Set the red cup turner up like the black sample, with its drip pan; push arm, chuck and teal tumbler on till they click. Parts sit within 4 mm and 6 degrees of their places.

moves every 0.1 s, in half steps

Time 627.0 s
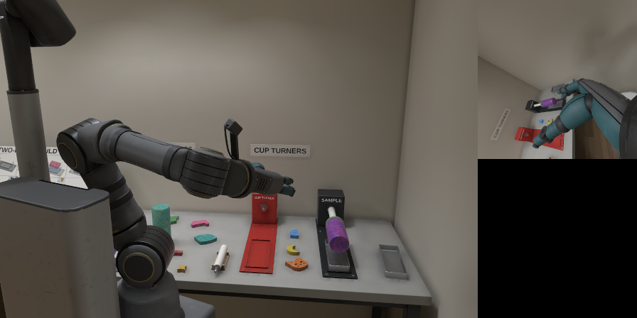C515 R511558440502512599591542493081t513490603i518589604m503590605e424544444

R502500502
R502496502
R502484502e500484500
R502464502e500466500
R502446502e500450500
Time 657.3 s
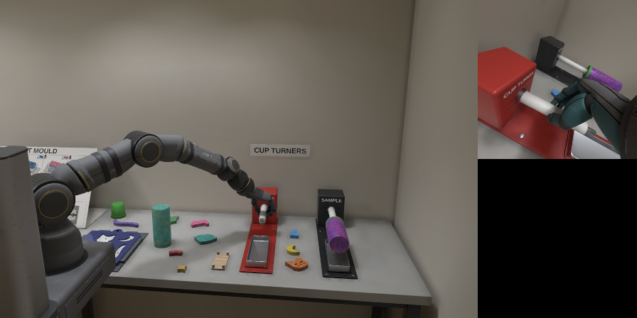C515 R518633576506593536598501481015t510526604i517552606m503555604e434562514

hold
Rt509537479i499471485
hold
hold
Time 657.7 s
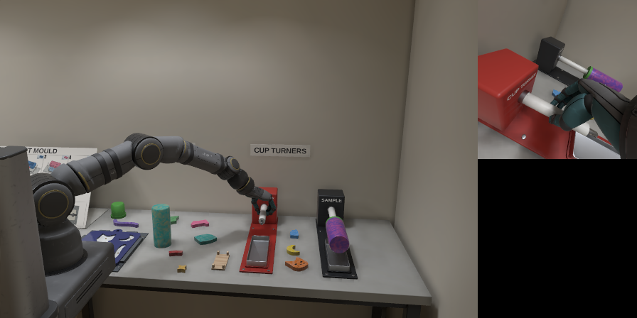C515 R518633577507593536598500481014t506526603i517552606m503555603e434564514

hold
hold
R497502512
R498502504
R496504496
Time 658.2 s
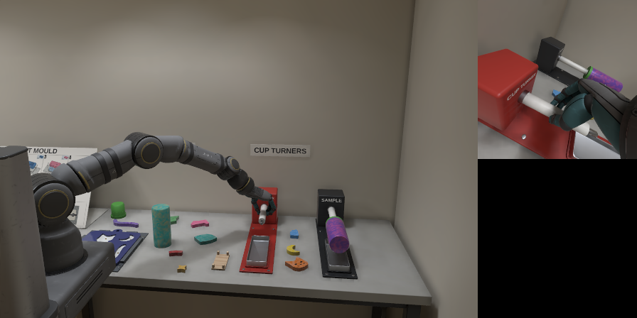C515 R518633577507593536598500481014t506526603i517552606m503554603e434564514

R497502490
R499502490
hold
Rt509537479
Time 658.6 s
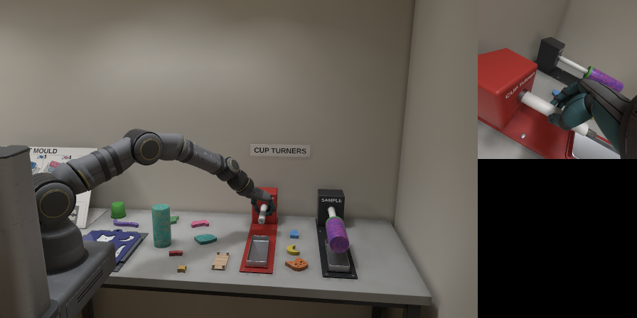C515 R518633576506593537598500482015t509526604i518552606m504554603e433561514

hold
R498502496498500500500
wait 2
R500502498t505529487i498478490m500493498
Rt501511497i499492497m500498499
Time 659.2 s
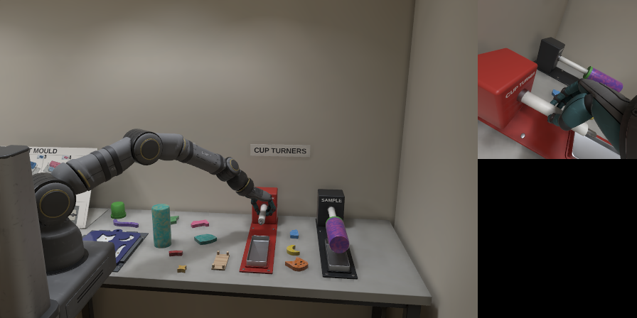C515 R518633576507593536598500482015t509526604i519552606m504554603e433561514

R500502502t500499500i499501500m500501500
Rt500499500i498502500m500501500
Rt500499500i499502500m500502500
R500500502t500499500i500502500m500502500
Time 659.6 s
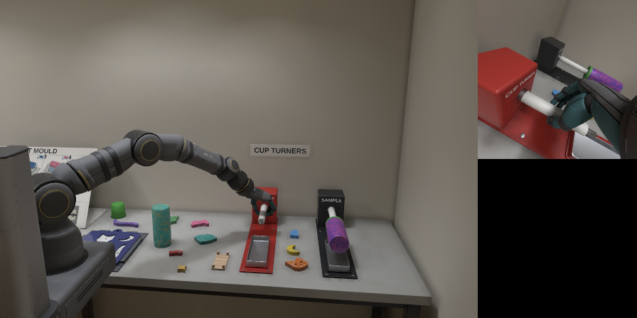C515 R518633576507593536598500482020t508523604i518555606m504557604e433562514

Rt501494499i500506499m500506500
Rt503488500i500513499m500512501
Rt504484500i500515499m500517501
Rt503489501m500512501
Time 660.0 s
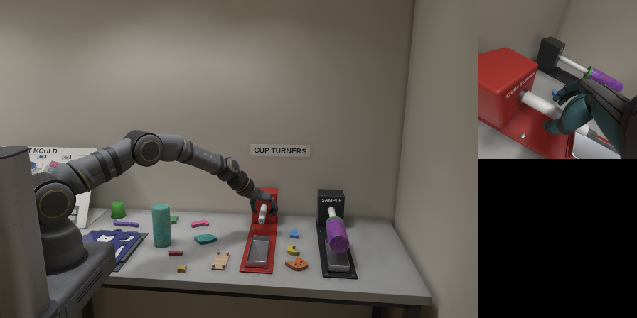C515 R518633577507593536598500482046t511511604i518568605m504570605e433562514

Rm500506500
Rt501500500i499500500m500499500
R500482498t501496500i500504500m500503500
R498460492t500490500i500510500m500509500
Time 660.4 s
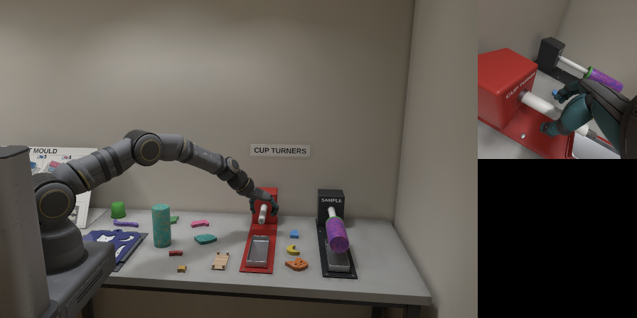C515 R518632576507593536598500482054t513507604i518572605m504574605e433562514

R497434486t500489500i500511500
R495416482m500506500
R489402481502494498500
R479392485502486494500
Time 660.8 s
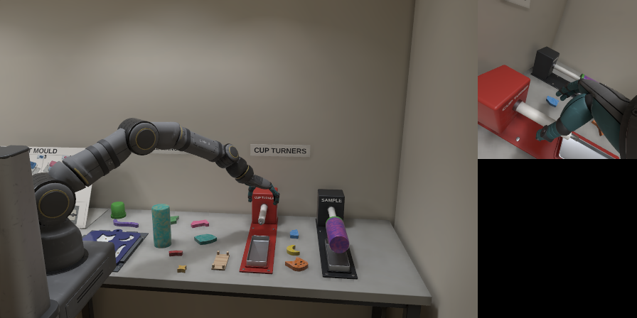C515 R517620574507593537599500483072t513497604i518582605m503581605e432553511

R460386494505472486500
R438384504507456480500
R419396513510442473500
R407414519512432469500
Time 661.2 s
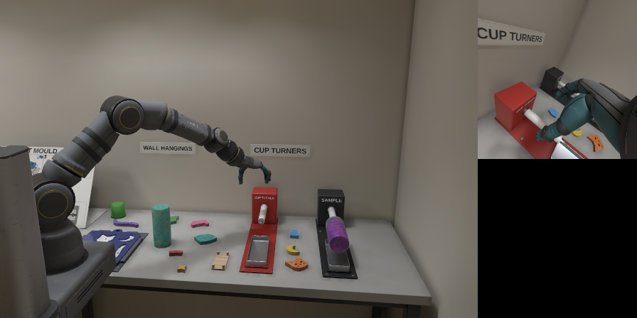C515 R510604574508591541600491502072t513497604i518582605m503581605e425538503

R401440522512426467500
R399462522514424465500
R396480524514424465500e491468441
R396492524514424465500e497480452
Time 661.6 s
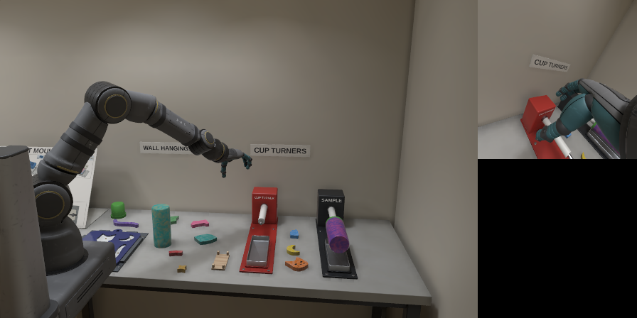C515 R493596578506586551585469542072t513497604i518582605m503581605e420529493

R394498526514422465500
R394502526514422467500
R396504526514422467500
R396504524514422467500
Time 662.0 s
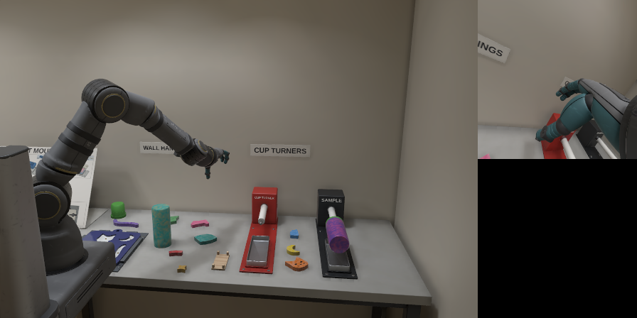C515 R478595582501582557559453566072t513497604i518582605m503581605e420528488

R398506524514422465500
R398506524514422465500
R400508526514422463500
R400510526516424461500
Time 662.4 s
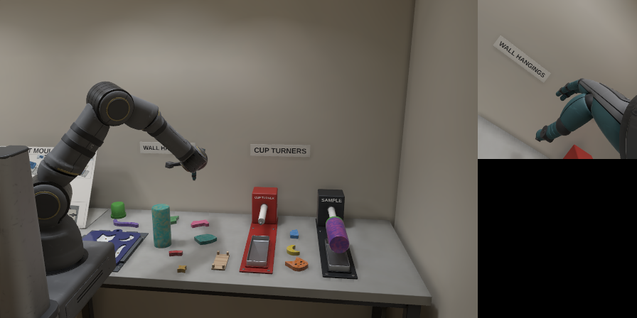C515 R462596585492578562517440578072t513497604i518582605m503581605e423529488

R400512526516426459500
R400514524516426459500
R400516524519428457500
R400520524519428457500
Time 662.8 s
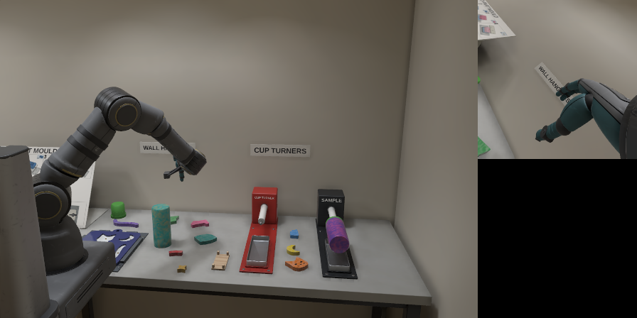C515 R444598590483575564467435568072t513497604i518582605m503581605e426533492

R400522526521430455500
R400522526521430455500
R400524526521432455500
R398524524521432453500
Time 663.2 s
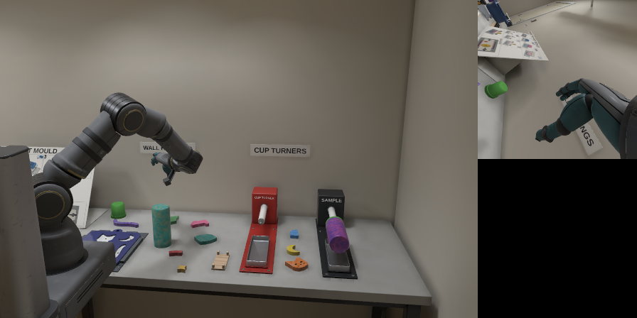C515 R428602594477573565430441541072t513497604i518582605m503581605e427537498

R398528524521432453500e495526546
R400530526521432453500
R400536526521432453500
R400544526521432453500
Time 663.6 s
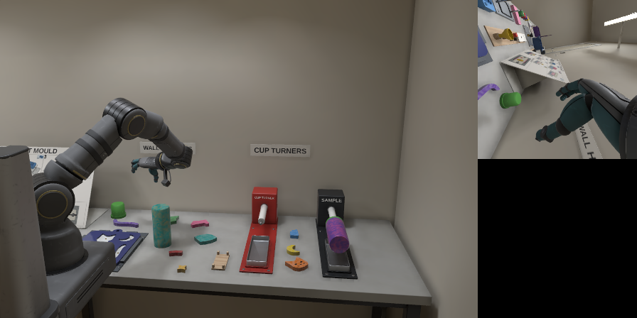C515 R412607598472572564409460505072t513497604i518582605m503581605e426541506

R400556524521432453500
R400570524521432453500
R406580525521436457500
R412588523518442459500
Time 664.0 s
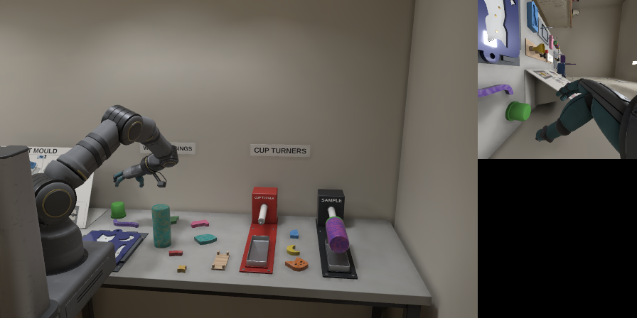C515 R398616601468572561406482472072t513497604i518582605m503581605e421547516

R431582518516454467500
R449566513511466477500
R469544508507478484500
hold
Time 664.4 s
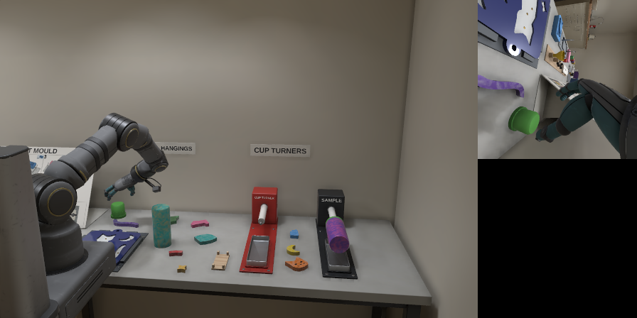C515 R388628604465573559413499450072t513497604i518582605m503581605e416553524

hold
hold
hold
R495512512
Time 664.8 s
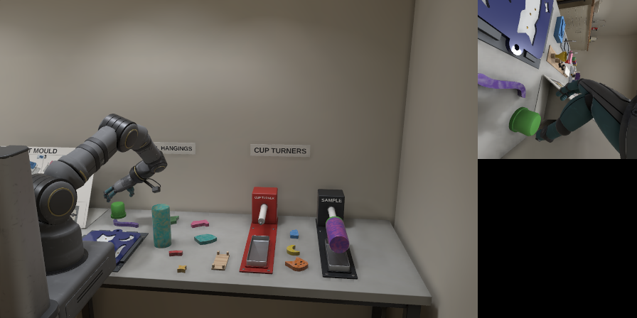C515 R388629604466573559414500449072t513497604i518582605m503581605e415554524

R490528525
R486544541
R483554549
R481552547
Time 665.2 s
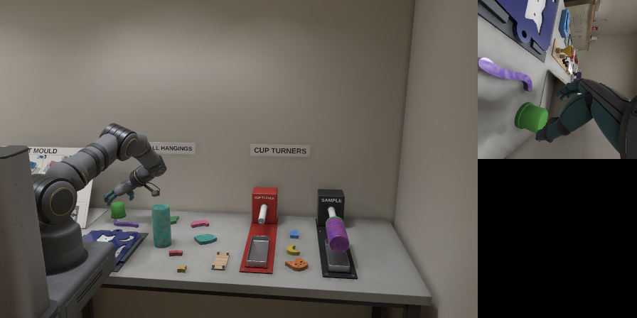C515 R386635610465573558414500449072t513497604i518582605m503581605e414561529

R482548541
R482542535
R484538531
R484532527
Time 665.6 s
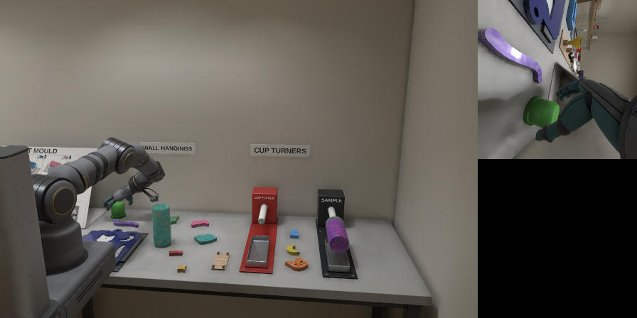C515 R383642616465573558414500449072t513497604i518582605m503581605e410572533

R489526523
R491518514
hold
hold
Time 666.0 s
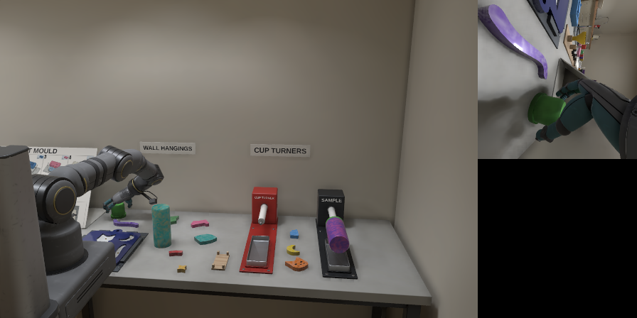C515 R381645618465573558414500449072t513497604i518582605m503581605e407578535

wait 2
Rt500506500i500494500m500494500
hold
Ri500494500
Rt500505500i500494500m500495500
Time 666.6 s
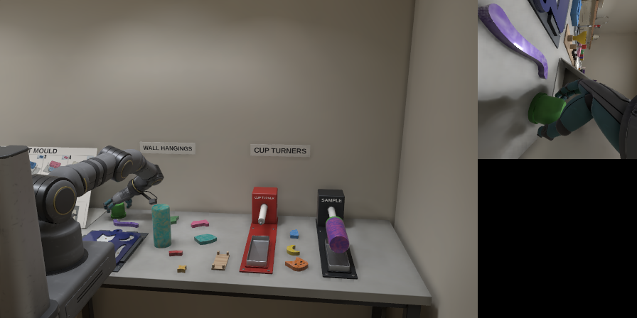C515 R381645618466573559414500449062t513502604i518577605m504577605e407578535

Rt500505500i500494500m500495500
Rt500505500i500494500m500495500
Rt500505500i500494500m500495500
Rt500505500i500494500m500495500
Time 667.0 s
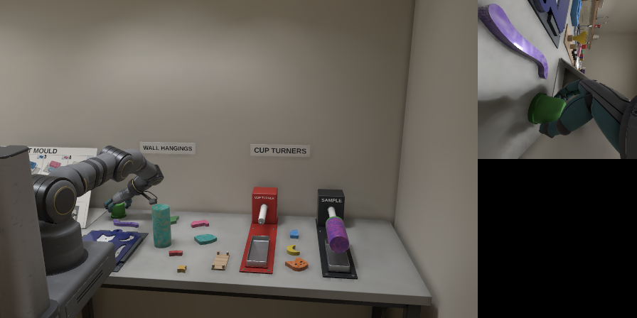C515 R381645618466573559414500449050t513508604i518569605m504571605e407578535

Rt500505500i500495500m500495500
Rt500499500i500501500m500498500
Rt500505500i500498500
Rt501511500i500494500m500499500
Rt501515498i500491499m500497499
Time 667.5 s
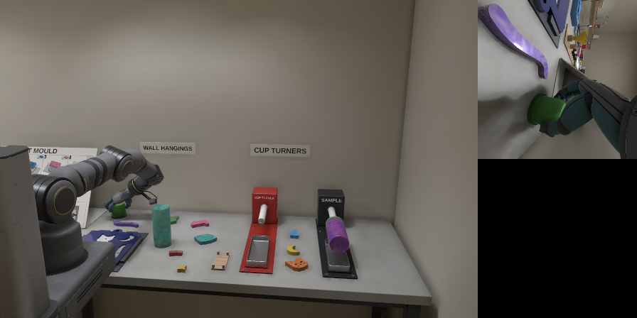C515 R381645618466573559414500449048t513508604i518567605m504568605e407578535

hold
Rt501514498i500490499m500495499
hold
hold
R502474500
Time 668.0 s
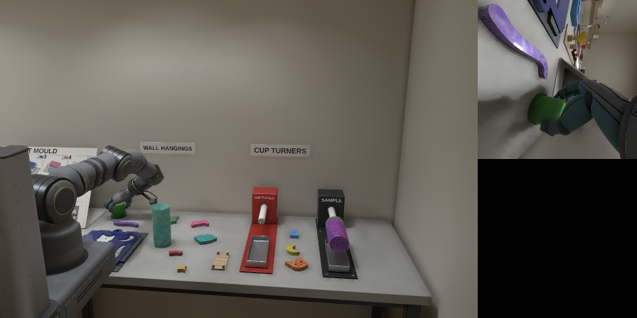C515 R381645618465573559414500449045t513510604i518567605m504568605e407578535

R502448500500502502500
R510418495500508506500
R523402485497514512500
R546396469493528522500
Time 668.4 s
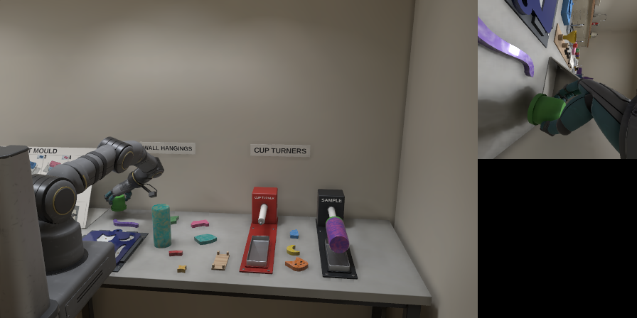C515 R383635617466573560412498452045t513510604i518567605m504568605e409569533

R569398454488542531500
R588402443486554539500
R596404438483560543500
R602408434483562547500
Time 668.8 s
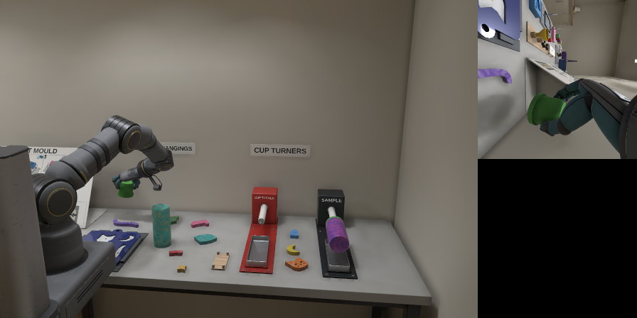C515 R395619610468571563405479477045t513510604i518567605m504568605e419553522

R602414432483564549500e548422401
R604424432483566549500e538432400
R604434432483566549500
R604446432483566549500
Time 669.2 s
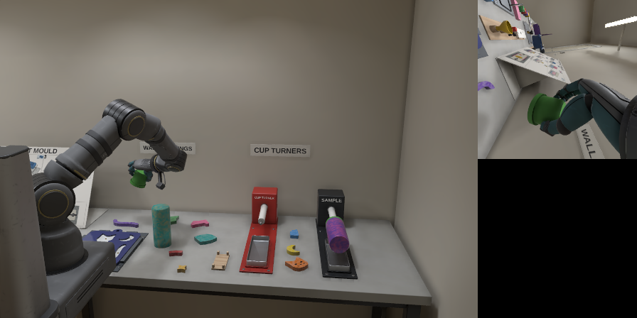C515 R409608601473569567410457508045t513510604i518567605m504568605e425541507

R604458432483566549500
R604470432483566549500
R606480432483566551500
R606488434483566551500
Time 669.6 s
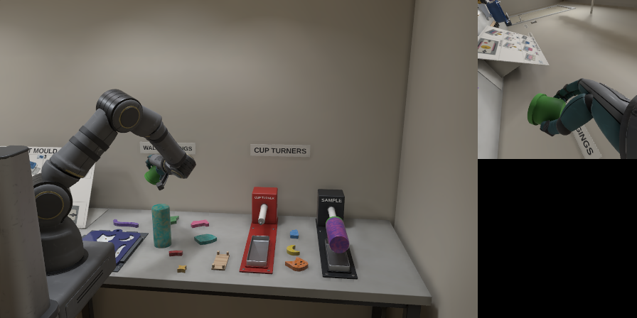C515 R425601590479569569434438542045t513510604i518567605m504568605e426534495

R606492434485566551500
R606496434487566551500
R606498432489566551500
R606502432491566554500e498486458
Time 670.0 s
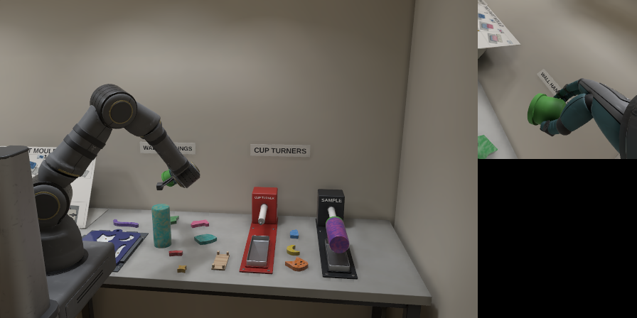C515 R444600579485570570478429566045t513510604i518567605m504568605e425530487

R606504432495566554500
R606506432497564556500
R606510434499564556500
R604514434501564556500
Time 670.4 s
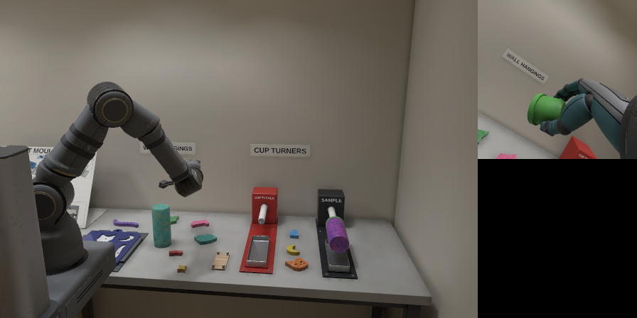C515 R461601568490568573524431568045t513510604i518567605m504568605e425529482

R604522434501564554500
R604530434501566554500
R604540434501566556500
R604554434501566556500
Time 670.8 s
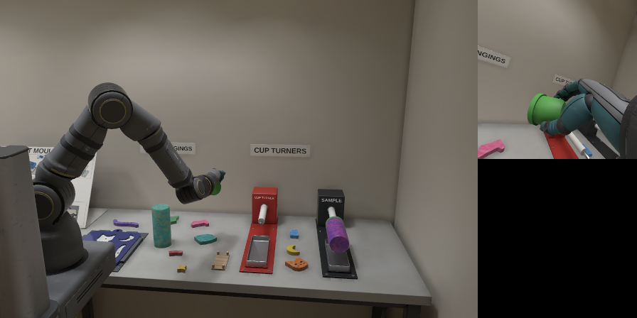C515 R478605558496565576564444552045t513510604i518567605m504568605e426529479

R604564434503564556500
R604576434503564554500
R602586436501562554500
R600592436501562554500
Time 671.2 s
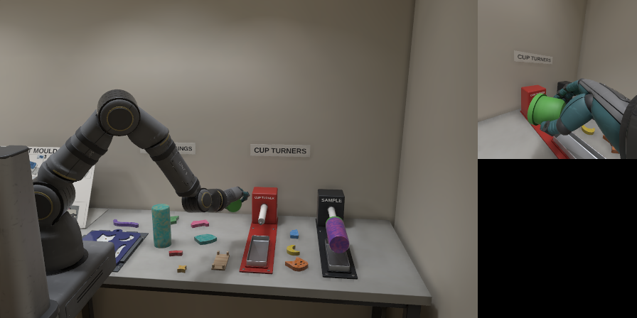C515 R494616548502564577591467524045t513510604i518567605m504568605e431534478

R598592440501562552500
R589586457501556548500
R577574479500548540500
R556554507498532528500
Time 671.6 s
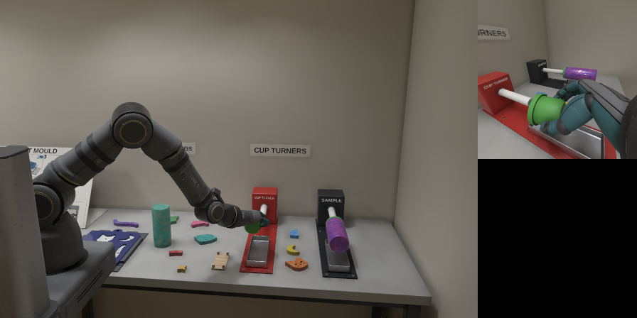C515 R509629540508565576600494494045t513510604i518567605m504568605e438541479

R535532526
R516516527
hold
R502500508
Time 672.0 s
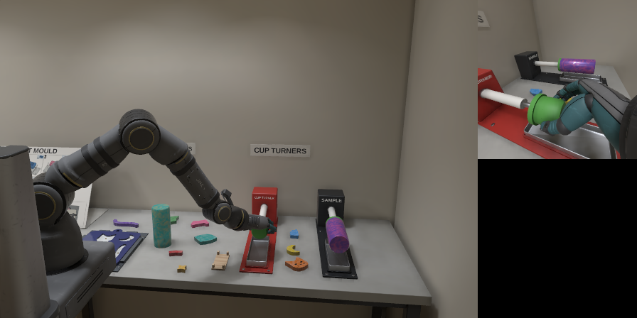C515 R514634543510566574599500487045t513510604i518567605m504568605e440545483

hold
hold
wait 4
R500500506500502500500
R499500512
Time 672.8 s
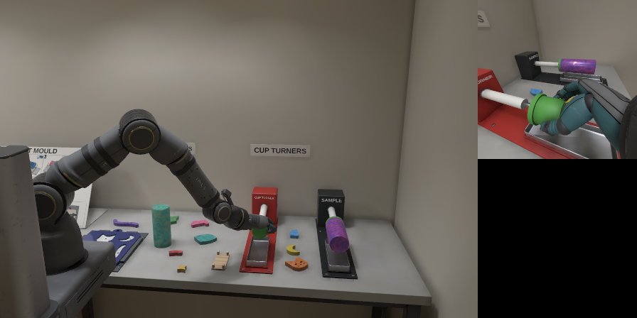C515 R514634543510566574599500486045t513510604i518567605m504568605e440545483

R501500516
R501500516500502500500
R501500514
R501500514
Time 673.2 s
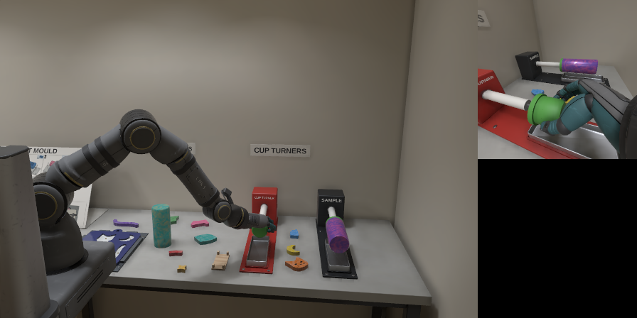C515 R514634546511566574599500485045t513510604i518567605m504568605e440545485

hold
hold
R500498504
hold
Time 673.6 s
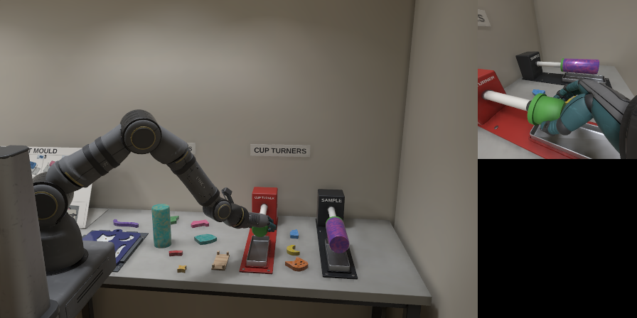C515 R514634547511566574599500485045t513510604i518567605m504568605e440546486

hold
hold
R501500510t501518498i498488498m501494500
R503500520t503531493i498479495m501489498
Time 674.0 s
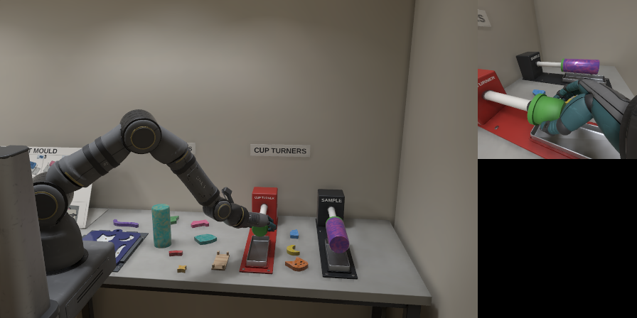C515 R514634547511566574599500485045t513510604i518567605m504568605e440546486

R502500526t504542485i499472491m501485496
R502498528t504542485i500471491
R502498528t504543484i500471491m500484496
R500496526
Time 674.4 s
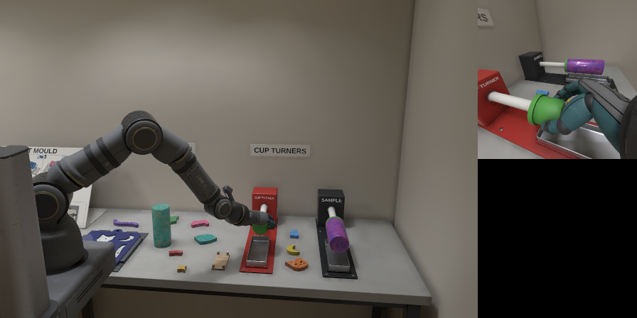C515 R514634550511566574599500485043t513511604i518566605m504567605e439547489

R500496526t505539486i498473492m500485496
R500498530t506543484i499471491m500484496
R500498530
Rt507543484
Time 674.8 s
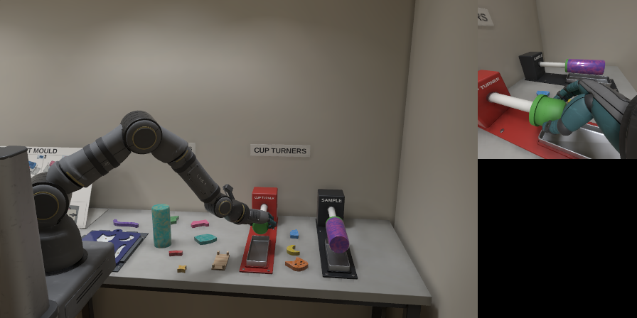C515 R515633552511566574599501484043t510511604i517565605m503567605e439547490

hold
hold
R499500516
R498502506
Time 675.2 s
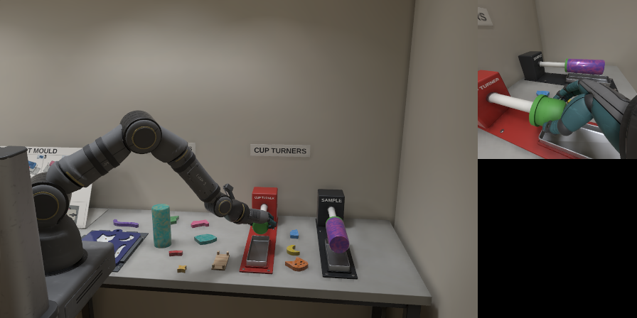C515 R515633552511567574599501484043t509511604i518565605m503567605e439547491

R498504496
R498504492
R498502492
R498502494
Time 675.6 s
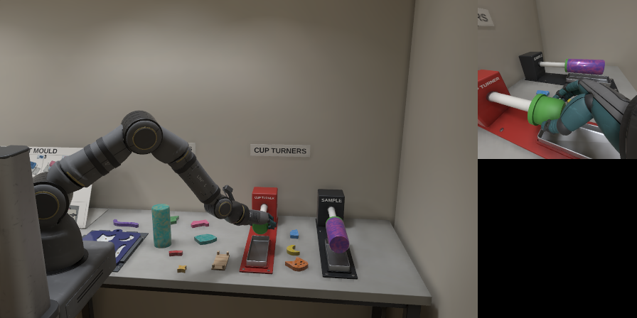C515 R514634551511566574599500485043t512511604i520565605m504567605e439547489

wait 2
R498500498t502534490i498478494m500488497
R500500500t500512498i499492499m500496499
R500500502t500499500i500501500m500501500
Rt500499500i500501500m500501500
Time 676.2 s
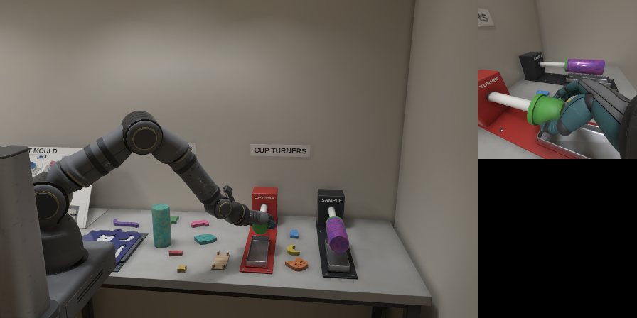C515 R515634551511566574599500485047t513508604i520567605m504568605e440547489

R500500502t500499500i500502500m500502500
Rt500499500i500502500m500502500
R500500502t500495499i500505500m500506500
Rt500490499i499511500m500510500
Rt500488500i499514500m500514500
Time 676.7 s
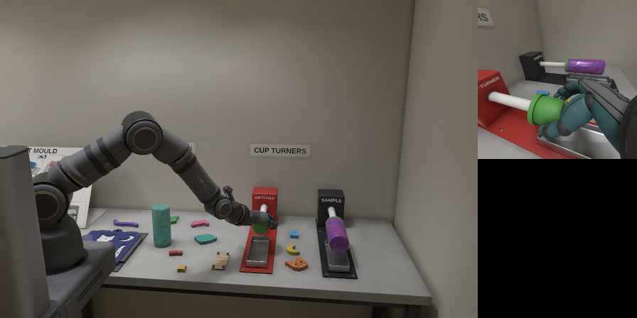C515 R515634551511566574599500485062t513502604i519575606m504576605e440547489

Rt500492500i498509500m499510500
Rm499504500
R500498500t500499500i499502500
R498482492t500498501i500503500m500501500
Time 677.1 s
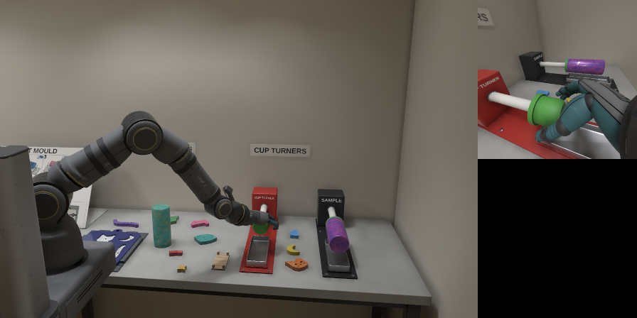C515 R515634551511566574599500485075t513496604i518583605m503583605e440547489

R495460480
R492436467500498498500
R488422459498496496500
R472416460495486486500
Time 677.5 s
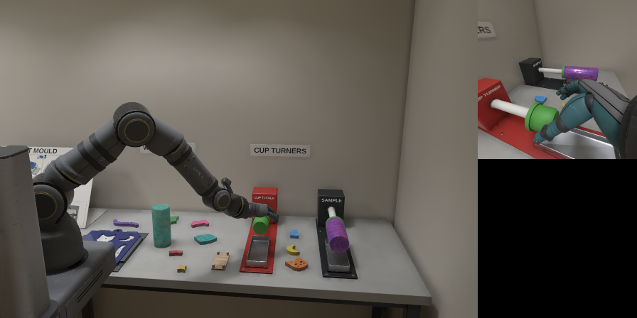C515 R514624546511566574599499486078t513494605i518585605m503584605e437541485

R450416467488472473500
R429428482482458459500
R414444495477448451500
R406458504475444444500
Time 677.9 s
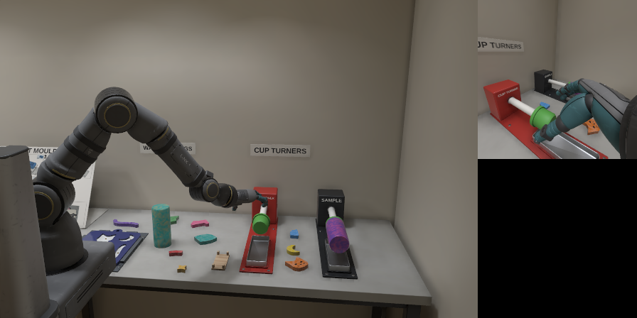C515 R505614542511570571598481504078t513494605i518585605m503584605e429532479

R403464508475442442500
R403466510475440442500
R403468510475440442500
R403472510475438442500
